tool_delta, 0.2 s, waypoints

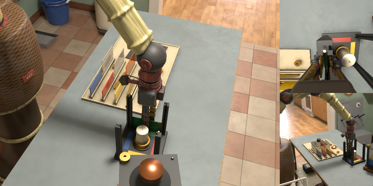R 41 810 648, -1 100 0, -25 0 -97, 17. Base. Camera 881, 2 72 69, 100 -2 0

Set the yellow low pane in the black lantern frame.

R500501492500500500500 B500500500
